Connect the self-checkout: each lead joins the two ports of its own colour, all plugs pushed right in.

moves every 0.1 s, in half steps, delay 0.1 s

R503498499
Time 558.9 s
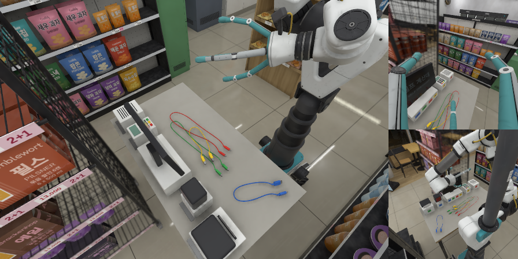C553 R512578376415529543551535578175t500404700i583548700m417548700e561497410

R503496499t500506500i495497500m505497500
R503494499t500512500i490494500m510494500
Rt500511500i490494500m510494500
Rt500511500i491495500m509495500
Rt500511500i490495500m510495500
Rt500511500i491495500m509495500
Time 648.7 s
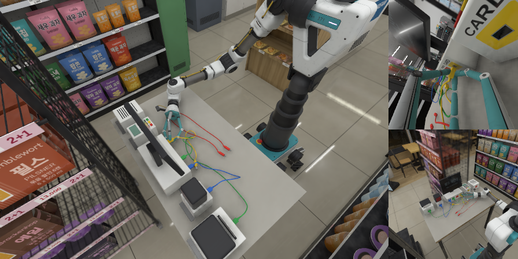C553 R461690378500507400506600507005t500488698i504506697m497506696e541666492

R489502499t500542478i456471467m544470467
R487502495t500543478
R483502493t500542478i455471466
R483502490
R481502489
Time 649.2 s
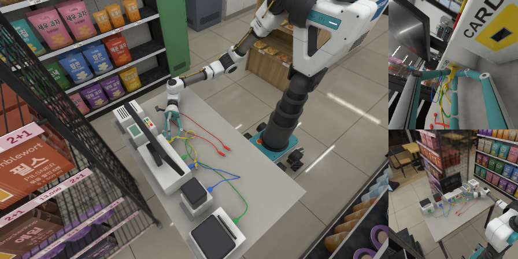C553 R460690378501507400506600507005t500488697i503506696m497507696e540665491

R482502492
R482504495
R483506493
R486506492
R488504489
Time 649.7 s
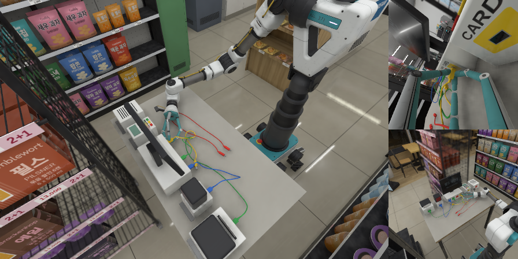C553 R460690378501507400506600507005t500488697i502506696m496506696e539665490

R488502489
R487500490
R491498495i456471467
R490498497
hold
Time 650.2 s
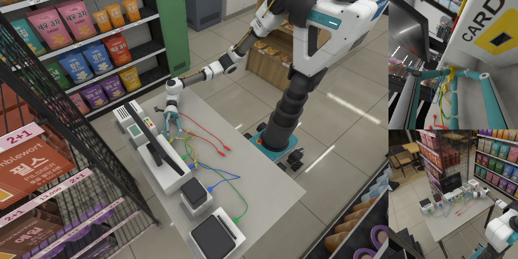C553 R459690377500507400506600507005t500488697i503506696m496506696e539665490

hold
R496500500t500522491i476484486m525484486
R500498500t500499500i500500501m501500500
R503498502i501500500m499500500
R507498504t500499500i501501500m499501500
R511498509i501500499
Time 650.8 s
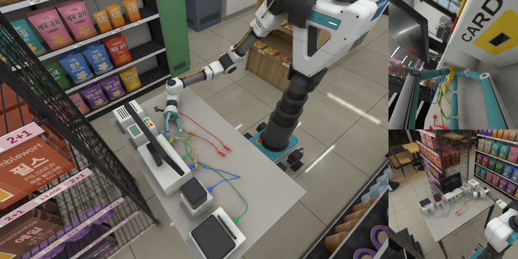C553 R459690378500507400506600507009t500485697i504507697m494508697e540665491

R513496517t500499500i501501500m499500500
R513490537t500493501i510504501m491503501
R514480556i509503501m492502501
R523462564501500503500t500497501i507502501m494502501
R536444558503498506500t500501501i503500501m497500501
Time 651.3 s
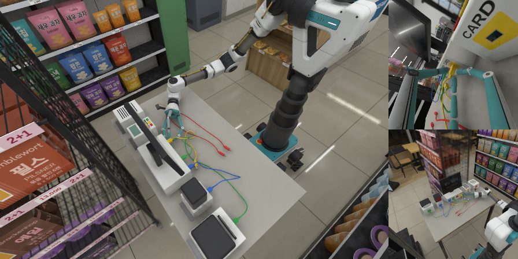C553 R461690382499508400506600507024t500478698i513510698m487510698e542666496

R547438534512496523500t500502501i503500501m497500501
R552438509523492541500m497500501
R551448488531490555500
R548458477534486561500
R543466469533482563500t500499500
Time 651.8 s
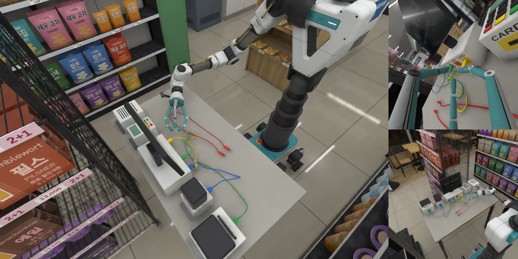C553 R468680389500518402489598517028t500480699i517510699m483510699e546663510

R539472467535478564500
R536476465534476561500
R534478464534474561500
R532482463535470559500
R532482461535468559500
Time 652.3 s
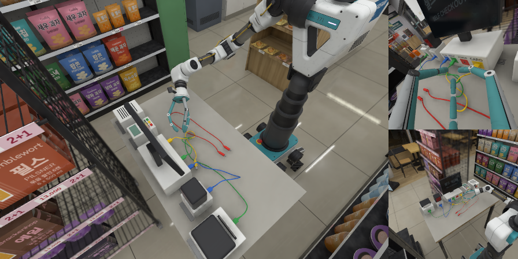C553 R476676383501541409447578534029t500479699i517510699m482510699e540657514

R530484460535464557500
R531486458536462555500
R530488455535458552500
R530492455536456550500
R529494452535454548500
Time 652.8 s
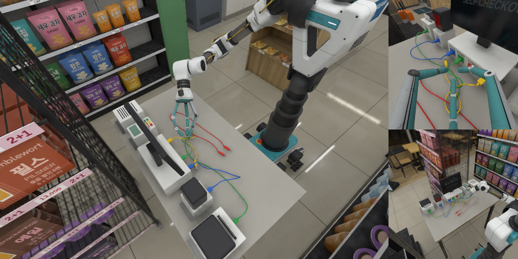C553 R482675376502562421415542531029t500479699i517510699m482510699e529652508

R531496449534452545500
R533500443534450542500
R531508437533452539500
R528520438525462528500
R523528444517474519500
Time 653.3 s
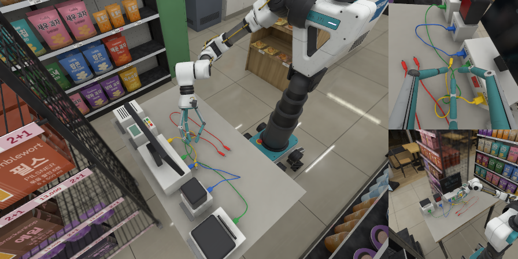C553 R487677367503579439401508506029t500479699i517510699m482510699e518646493

R516524461
hold
hold
hold
hold
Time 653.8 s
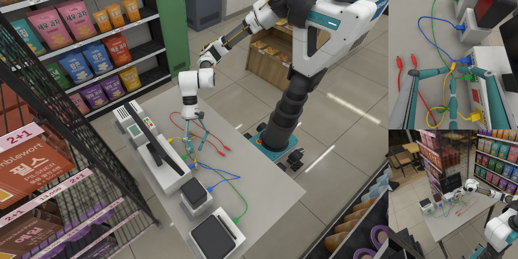C553 R490681360503584445400500495029t500479699i517510699m482510699e516646483

R502508485500508500500t500501500
R501514470501516503500
R500522459501522503500
R501524454501524503500
R499536465500520500500
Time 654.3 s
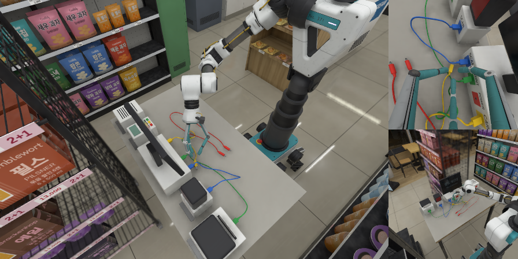C553 R489684355498584446400500503028t500480699i517510699m482510699e517648480

R501548478
R502554488
R501554494
R501544494
R500532496t500503500i499499500m501499500
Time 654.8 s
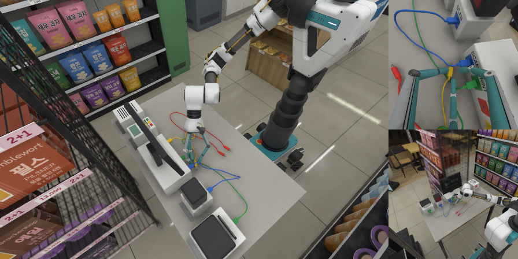C553 R489693351495584446400500510028t500480699i517510699m483510699e521652476

R502520497499496502500t500502499i498498499m503499499
R503512499499492502500t500506498i492495498m508495498
R503508499500488500500t500504500i497498501m502499501
R501506498500486500500t500498501i499499502m496501502
R502506497500486500500t500496501i498499501
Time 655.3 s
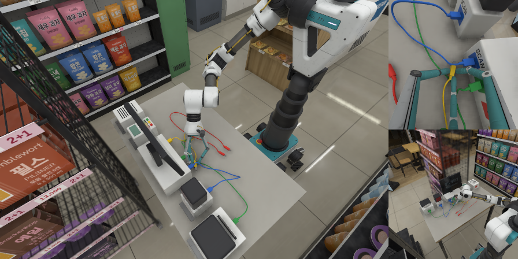C553 R489697351496584445400500506016t500484699i512507699m490507698e522653476

R502508497500488500500i496498500
R504510498i495497500m495502502
R504512498i496498500
Ri496498500
Ri495497500
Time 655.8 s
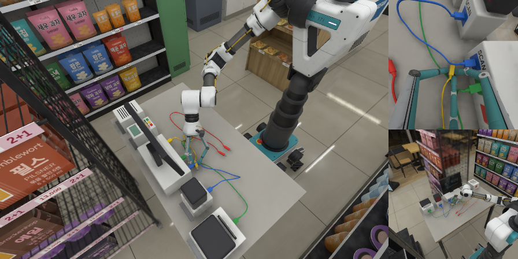C553 R489697351500584445400499500013t500480699i507504700m492507697e520652475

hold
R504508498t500501500i498499499m495500503
Rt500507498i493496496m501497500
Rt500511496i487492493m506494498
Rt500513496i485491493m509492497
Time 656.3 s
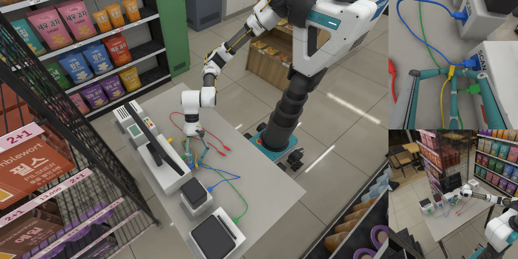C553 R489698351500584445400499499008t500482699i503503699m494506696e520652475

Rm508493497
R503502499t500517494i479487489m515489493
R503494502t500520493i476484486m518487491
R508486509t500520493i475484486
R519480520m518487491
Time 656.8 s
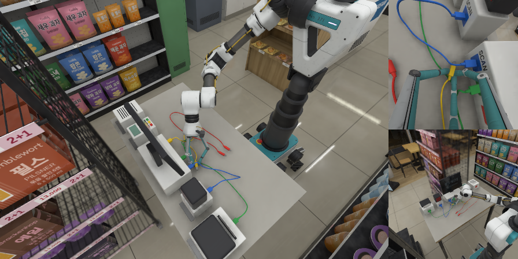C553 R489698351500584445400500499005t500484698i502503698m495505696e521652475

R532478532499494502500t500513496i484489491m511492495e497496542
R542486543499486502500e495492553
R547498543500476500500
R542508535500472500500
R532510525500474500500
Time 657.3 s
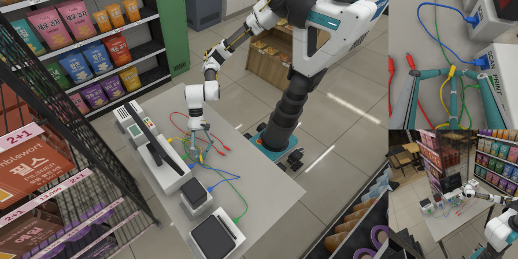C553 R496696357504584445400499492006t500483698i502503698m494504696e520651483

hold
hold
hold
hold
hold
R503500499t500512497i486490493m509494497
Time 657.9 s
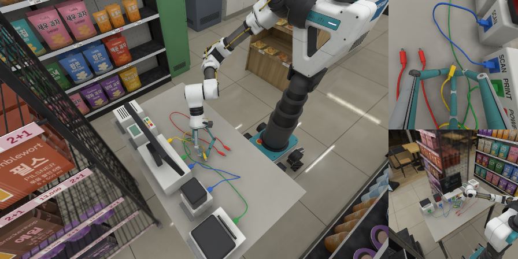C553 R499697360509583446402499482006t500483698i502503698m494504696e520650486

R503502499t500508498i490493495m506495498
Rt500503499i497498498m502498499
R503498499500498500500t500500499i501500500m500500499
R504492498503490499500t500499500i501500500m499500500
R502490497503484499500t500499500i501500500m499500500
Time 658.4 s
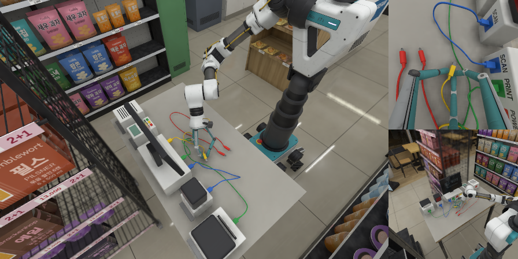C553 R499698360509583446402499482009t500482698i503504699m493506696e520650486

R503492495503484499500i501500500
Rt500498501i501499500m495502502
R503500499t500503500i495495498m501498501
R503500499t500508498i489492495m508494498
R503504499t500509497i489493495m510494496
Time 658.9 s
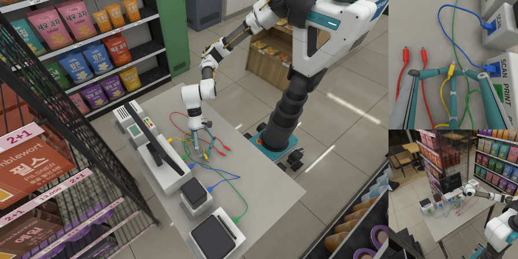C553 R499697359514584448403500474009t500481699i502502698m491505698e518648484

R503504499t500509497
R503506499t500510497i489492495m510495496
R504506498t500509498i489491495
R504506498t500510498i488490494m511494496
hold
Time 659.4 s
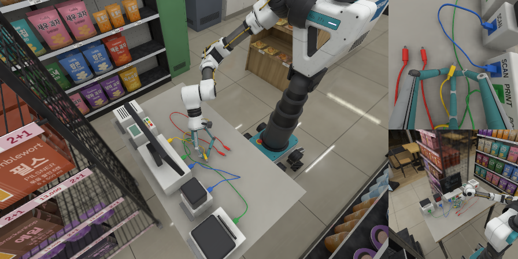C553 R499697359514584448403500474007t500483698i501503698m493504697e518648484

hold
R503502499t500507498i491493496m508495497
R503496499500498500500t500503499i497497499m503498499
R503492499500494500500t500499500i501500500m499500500
R504490498500488500500t500499500i501500500m499501500
R505490499t500499500i501501500m499501500
R505490499t500498500i502501500m498501500
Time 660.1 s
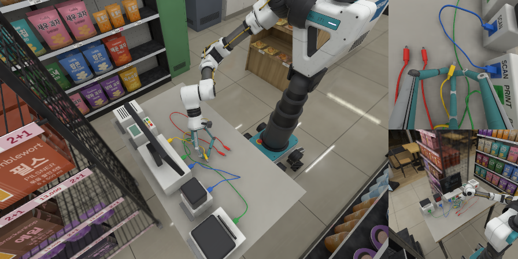C553 R500697359515584448404500472010t500481699i503503699m492505698e517648483

Rt500494500i507504500m493503500
Rt500499500i505502500m497501500
R502500501t500502500i508503500m498501501
R502504501t500500501i504501501m499500502
R502506501t500503501m501500501
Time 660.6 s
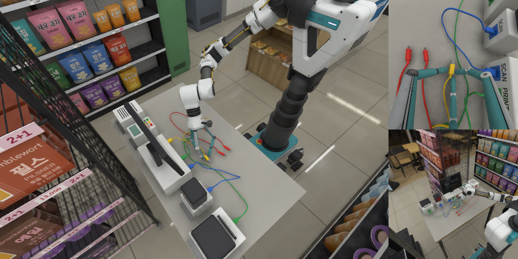C553 R500696359517584448405500469020t500478699i510507699m487507698e517647483

Ri498498501m503498501
R503506499t500505500i496497500m503498501
R504506498t500505500i495497500m502498501
R504508498t500505500i495497500m503498501
R505508496t500499500i495497500m502497501
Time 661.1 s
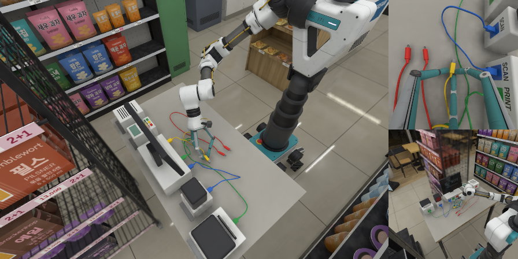C553 R500697359517584448405500469012t500483700i509505700m493505699e517648483

Rt500499500i500500499m502497501
Rt500502499i498499499m499499500
Rt500508498i492495497m503497498
Rt500512497i486492495m508493496
Rt500514496i483490493m513490494
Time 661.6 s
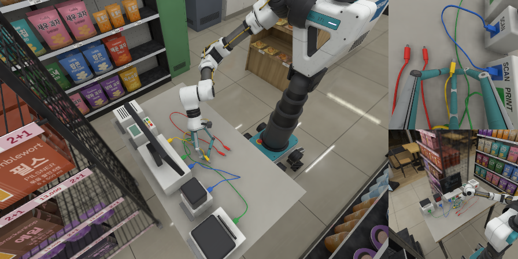C553 R500698359517584448405500469008t500483699i507504700m496504698e517648483

hold
R503504499
Rt500513496
R503502499t500511496i487492493m510492495
R503498499t500504498i497498497m500498498
R503494499t500501500i506503499m492503500
R504488498t500493501i513507501m484507502
R506484494500492500500t500492501i515507501m482507502
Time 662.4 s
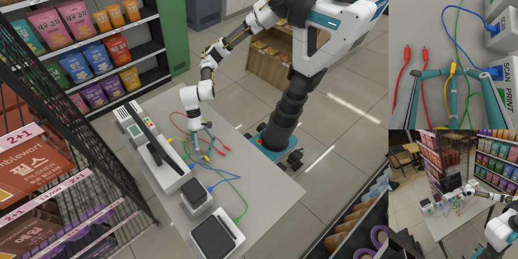C553 R500698359517584448405500469009t500484699i507505698m495505697e517648483

R506486490500478500500i509504501m483507503
R505492487500464500500t500499500i502501500m486506502
R505494482500458500500m488505502
R506498485500464500500
Rm492506503
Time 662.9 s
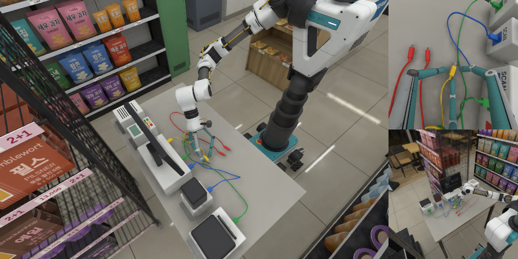C553 R501695357524584451410500456033t500477700i520512700m480510698e514645479

Rm494505503
Rm495505503
R504502498500498500500m495505503
Rm496505503
Rt500502500i498499500m498503502
